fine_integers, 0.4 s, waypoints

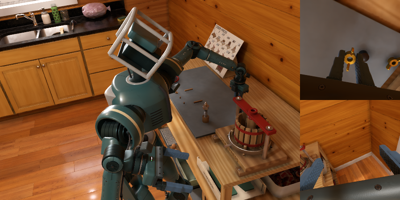R 353 -330 439, 87 39 -31, 41 -91 0, 110. L 336 606 76, 0 0 -100, 79 -61 0, 21. Base. Camera 550 -823 1047, -42 72 -55, 89 44 -10
35290,-32968,43860,-23119,-5003,-16715,11000,33630,60591,7586,-28149,-13923,-50,2084,0,0,0

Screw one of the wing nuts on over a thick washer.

35286,-32988,43850,-23118,-5002,-16711,11000,36295,50178,20205,-28146,-13941,-2,6,-5,1,1
